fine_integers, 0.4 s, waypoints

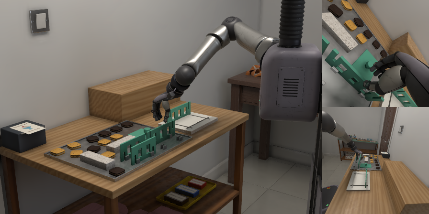R 478 -188 895, 0 0 -100, 91 -41 0, 22, tips 12 22 104, 17 57 105, 3 57 105, -10 57 102. Base. Camera 143 1312 1421, 21 -93 -30, -98 -21 -1
47769,-18797,89549,26349,17014,-11,2224,1247,2193,10439,1736,5695,10546,298,5660,10542,-1048,5735,10237,0,0,0

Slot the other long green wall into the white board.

47671,-18049,86665,26455,16943,-63,2224,1254,2168,10442,1733,5702,10544,301,5652,10545,-1051,5729,10240,-27,-11,0
